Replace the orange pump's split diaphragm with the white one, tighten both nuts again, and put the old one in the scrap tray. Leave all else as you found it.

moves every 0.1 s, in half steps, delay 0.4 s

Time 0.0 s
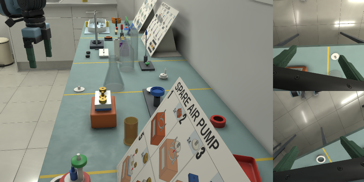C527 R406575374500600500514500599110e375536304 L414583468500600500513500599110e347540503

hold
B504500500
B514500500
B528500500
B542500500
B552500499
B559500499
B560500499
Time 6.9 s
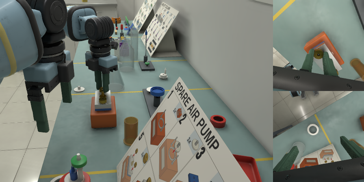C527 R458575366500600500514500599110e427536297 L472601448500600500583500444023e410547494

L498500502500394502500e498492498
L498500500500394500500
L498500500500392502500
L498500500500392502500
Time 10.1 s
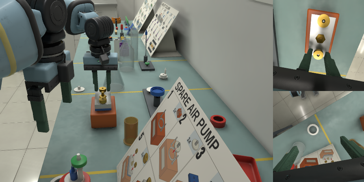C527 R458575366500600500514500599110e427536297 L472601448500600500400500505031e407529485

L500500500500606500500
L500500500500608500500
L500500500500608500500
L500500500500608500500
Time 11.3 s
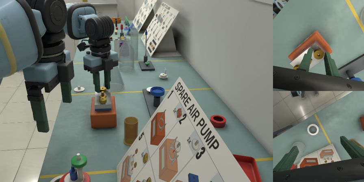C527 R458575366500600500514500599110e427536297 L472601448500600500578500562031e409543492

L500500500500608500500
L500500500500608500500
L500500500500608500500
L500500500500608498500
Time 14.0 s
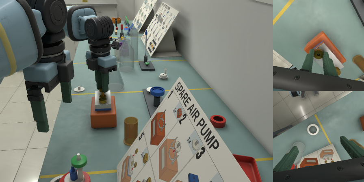C527 R458575366500600500514500599110e427536297 L472601448500600500577500436023e410547494

L500500502500392502500
L498500502500392502500
L498500500500392502500
L498500500500392502500
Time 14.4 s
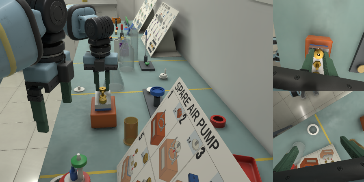C527 R458575366500600500514500599110e427536297 L472601448500600500599500511023e410545493

L498500500500392502500
L498500500498392502500
L498500500498394502500
L498502500500394502500e498490496
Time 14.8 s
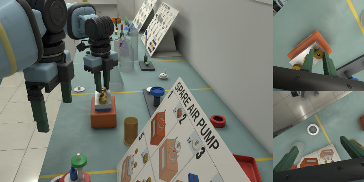C527 R458575366500600500514500599110e427536297 L472601448500600500561500579023e409542492

L498502500500392500500
L498502500500392500500
L498502500500392500500
L498502498498394502500
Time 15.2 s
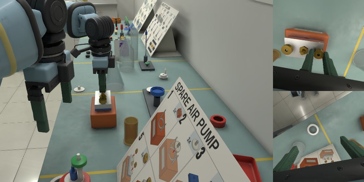C527 R458575366500600500514500599110e427536297 L473601448500600500485500599023e408538490

L498502498498394502500
L498502498500392500500
L498502498500392500500
L498502498500392502500
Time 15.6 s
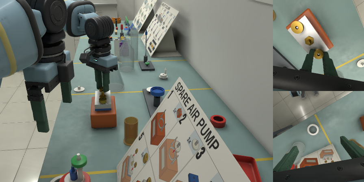C527 R458575366500600500514500599110e427536297 L472601448500600500413500549023e407534488

L498502498500416502500
L500502498500458500500
hold
hold
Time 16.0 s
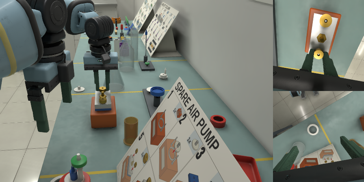C527 R458575366500600500514500599110e427536297 L472601448500600500402500481023e407529485

L500502498500502500510
L500502498500502500508
hold
L500500500
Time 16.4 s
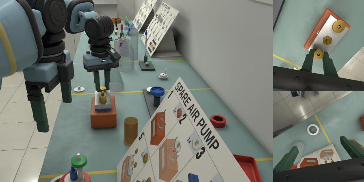C527 R458575366500600500514500599110e427536297 L472601448500600500411500454023e406526483

L500500500500508500500
L500500500500544500500
L500500500500584500500
L500500500500604500500
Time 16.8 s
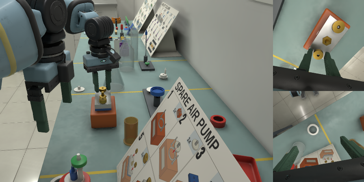C527 R458575366500600500514500599110e427536297 L472601448500600500411500454031e406526483

L500500500500608500500
L500500502500608500500
L500500500500606500500
L500500500500606500500
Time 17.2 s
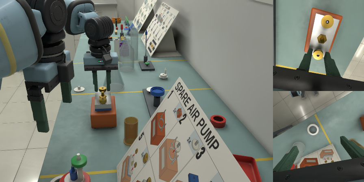C527 R458575366500600500514500599110e427536297 L472601448500600500400500495031e407529485

L500500500500608500500
L500500500500608500500
L500500500500606500500
L500500500500608500500
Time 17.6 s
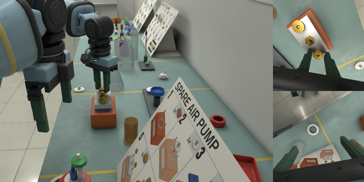C527 R458575366500600500514500599110e427536297 L472601448500600500427500568031e408535488

L500500500500608500500
L500500500500608500500
L500500500500606500500
L500500500500606500500
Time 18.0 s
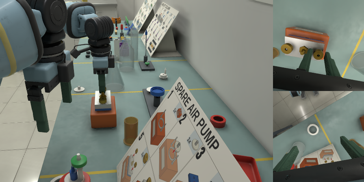C527 R458575366500600500514500599110e427536297 L472601448500600500499500600031e408539491

L500500500500608498500
L500500500500608498500
L500502500500608500500
L502500500500608500500
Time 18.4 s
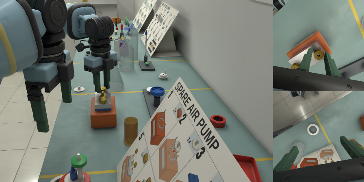C527 R458575366500600500514500599110e427536297 L472601448500600500571500570031e409542492

L500500500500606500500
L500500500500608498500
L500500500500608498500
L500500500500606500500e504514504
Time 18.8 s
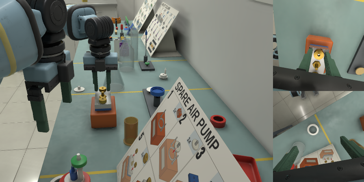C527 R458575366500600500514500599110e427536297 L472601448500600500600500497031e410545493

L500500500502608500500
L500502500500608500500
L500500500500600500500
L500500500500562498500
